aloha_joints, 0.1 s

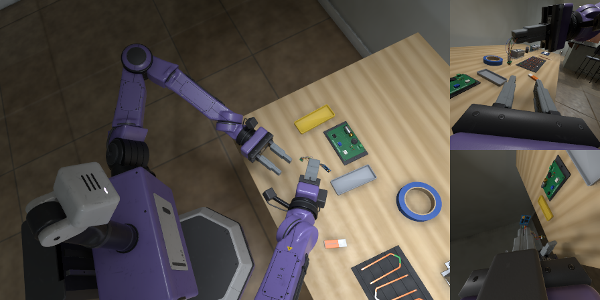R joints 150 19 33 115 127 -20 -70, 547 36 192, 55 77 -33, -17 -29 -94, 1. L joints 123 70 41 130 75 -19 22, 481 88 116, 49 -87 -8, -87 -49 3, 38. Torso joints 591. Camera 375 -191 1025, -4 39 -92, 94 -31 -17
[2.148, 1.223, 0.715, 2.276, 1.317, -0.326, 0.376, 0.40, 2.624, 0.337, 0.584, 2.010, 2.214, -0.340, -1.226, 0.01, 0.591]

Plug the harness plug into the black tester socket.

[2.507, 1.017, 0.419, 2.136, 1.010, -0.527, 1.068, 0.40, 2.623, 0.336, 0.582, 2.011, 2.216, -0.345, -1.228, 0.00, 0.592]
